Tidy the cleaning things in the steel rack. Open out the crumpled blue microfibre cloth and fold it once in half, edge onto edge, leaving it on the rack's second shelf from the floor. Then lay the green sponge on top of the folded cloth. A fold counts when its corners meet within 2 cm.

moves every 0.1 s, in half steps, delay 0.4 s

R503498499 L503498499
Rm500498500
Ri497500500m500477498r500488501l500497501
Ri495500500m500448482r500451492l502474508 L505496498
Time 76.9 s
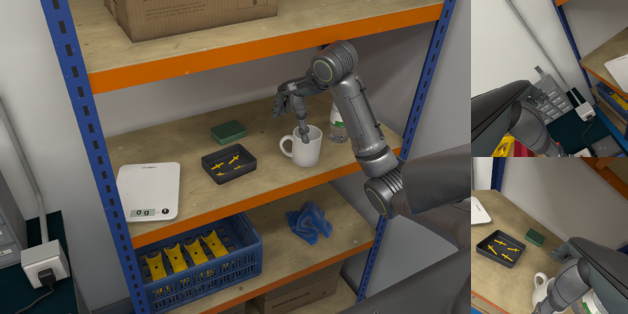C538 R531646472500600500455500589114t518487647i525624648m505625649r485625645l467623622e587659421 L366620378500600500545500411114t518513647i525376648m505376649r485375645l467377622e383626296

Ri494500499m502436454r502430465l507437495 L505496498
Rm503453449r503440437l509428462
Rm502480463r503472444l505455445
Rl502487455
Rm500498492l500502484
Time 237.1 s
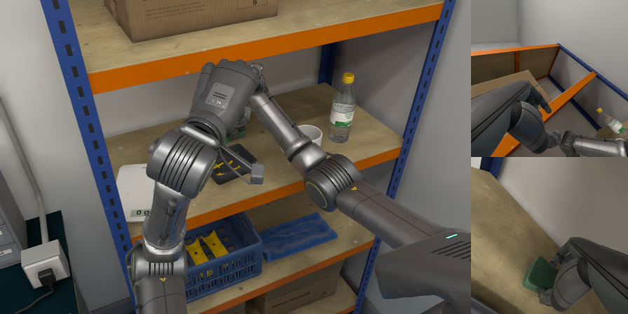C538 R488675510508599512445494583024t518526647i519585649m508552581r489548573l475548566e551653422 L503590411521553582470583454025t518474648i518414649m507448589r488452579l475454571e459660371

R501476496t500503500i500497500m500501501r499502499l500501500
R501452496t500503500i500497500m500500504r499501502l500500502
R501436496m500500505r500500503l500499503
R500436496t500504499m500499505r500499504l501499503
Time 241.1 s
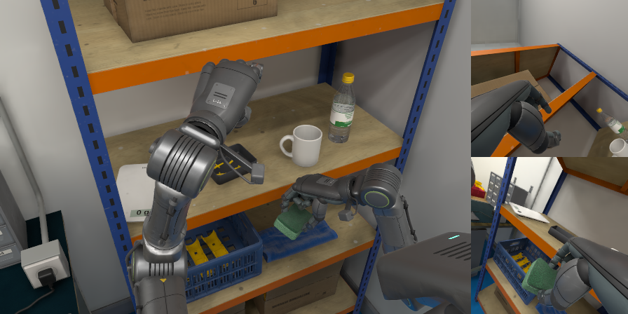C538 R535691426472596506430475567029t518523649i518587650m508551587r488548578l475547570e610720393 L503590411521553582470583454025t518474648i518414649m507448589r488452579l475454571e458660371

R517606573499516491500
R511600582501516492500
R509596587504514491500
R506592590505514491500
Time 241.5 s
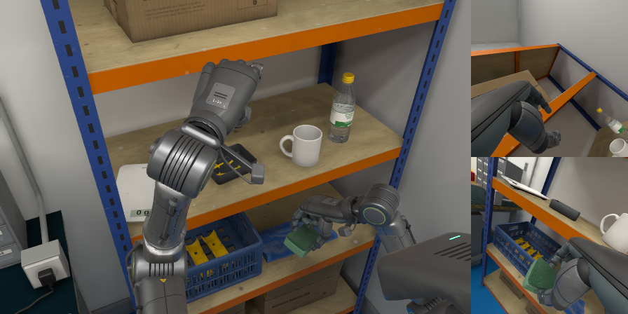C538 R541712432477597501435484574029t518523649i518588650m508551587r488548578l475547570e617728380 L503590411521553582470583454025t518474648i518414649m507448589r488452579l475454571e458660371

R505590592507514492500
R503590593507514492500
R501588597510514491500
R499584598511514489500
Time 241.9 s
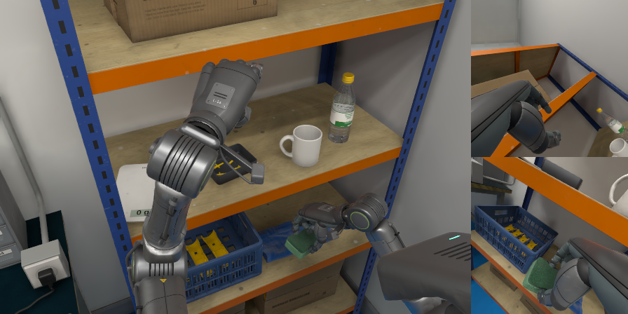C538 R544730446482598502441488580029t518523649i518588650m508551587r488548578l475547570e617730376 L503590411521553582470583454025t518474648i518414649m507448589r488452579l475454571e458660371

R498582600511514489500
R499578603509512487500
R498574604510512485500
R498566606507512481500
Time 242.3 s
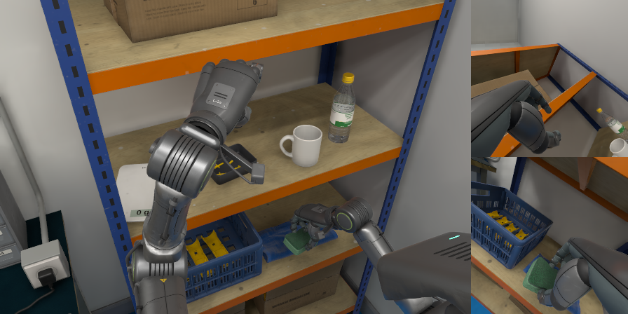C538 R545747463487599506447488584029t518523649i518588650m508551587r488548578l475547570e612730377 L503590411521553582470583454025t518474648i518414649m507448589r488452579l475454571e458660371

R496556606505512481500
R496538595503510480500
R494524577502508484500
R496508550502504488500
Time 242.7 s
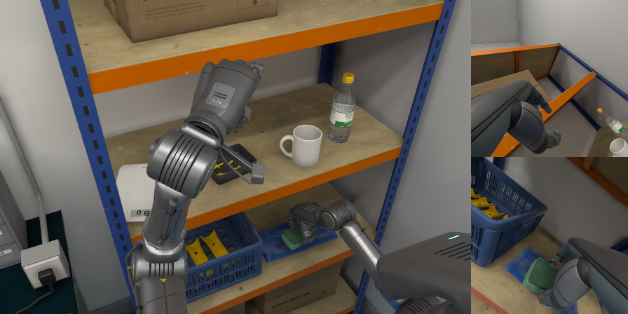C538 R546762481496599510452489587029t518523649i518588650m508551587r488548578l475547570e605726385 L503590411521553582470583454025t518474648i518414649m507448589r488452579l475454571e458660371

R496498526
hold
R497494501
hold
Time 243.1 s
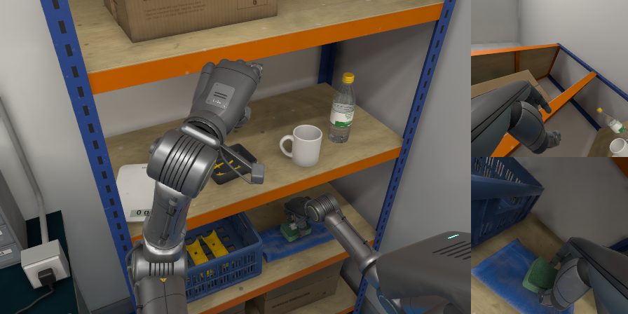C538 R546770497508599510456494590029t518523649i518588650m508551587r488548578l475547570e596718395 L503590411521553582470583454025t518474648i518414649m507448589r488452579l475454571e459660371

hold
hold
hold
R497496501
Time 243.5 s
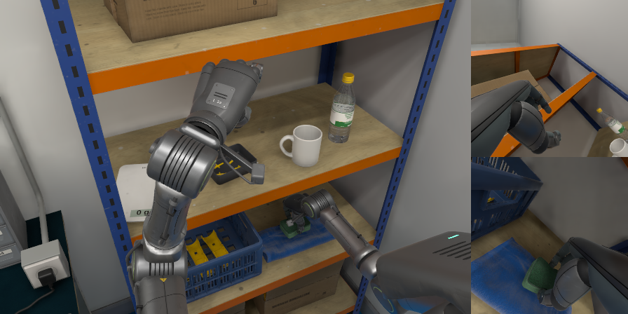C538 R546770499509599511456494590029t518523649i518588650m508551587r488548578l475547570e595718396 L503589411521553582470583454025t518474648i518414649m507448589r488452579l475454571e459660371

hold
hold
hold
R501512498500502500500
R503528499
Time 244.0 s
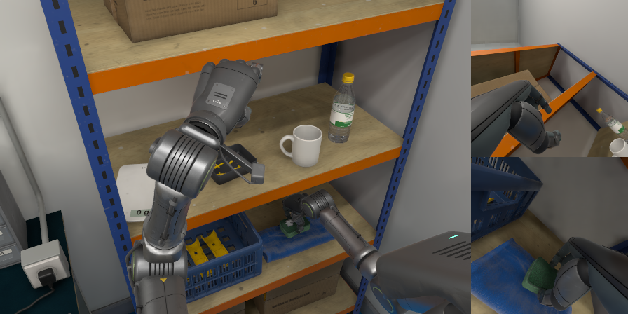C538 R545770499509599511456494590029t518523649i518588650m508551587r488548578l475547570e595717396 L503590411521553582470583454025t518474648i518414649m507448589r488452579l475454571e458660371

R503538497498504499500
R503536497
R503526499
R503520499
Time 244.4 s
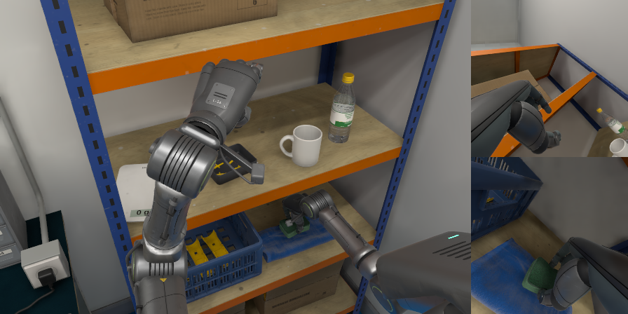C538 R545772499509599511457494590029t518523649i518588650m508551587r488548578l475547570e594717396 L503590411521553582470583454025t518474648i518414649m507448589r488452579l475454571e458660371

hold
hold
hold
hold
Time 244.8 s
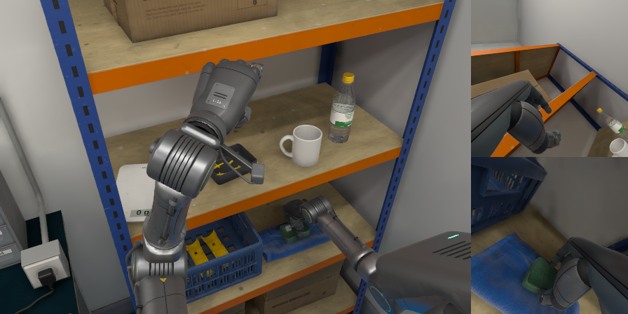C538 R546778500510599510458495591029t518523649i518588650m508551587r488548578l475547570e593717396 L503590411521553582470583454025t518474648i518414649m507448589r488452579l475454571e458660371

hold
R501498496
hold
hold
R499498497
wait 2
